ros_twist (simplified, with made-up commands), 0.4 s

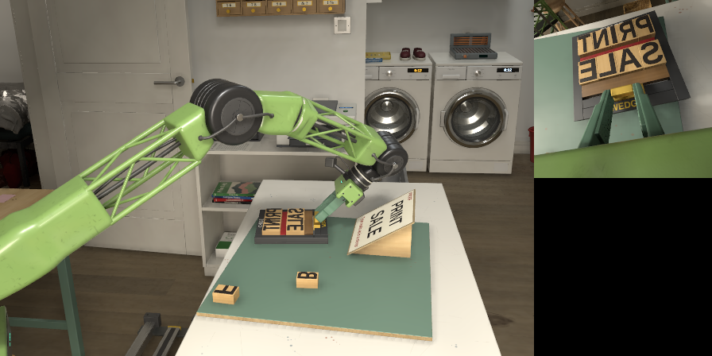R 952 180 43, -63 32 -71, 46 89 0, 31. Base. Camera 284 -1084 651, 37 87 -33, 92 -40 -3

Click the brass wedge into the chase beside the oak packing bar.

twist: {linear: {x: -0.001, y: 0.001, z: -0.028}, angular: {x: 0.00, y: 0.00, z: 0.00}}
gripper: {position: 0.000}
cmd_vel: {linear: {x: 0.000, y: 0.000}, angular: {z: 0.000}}
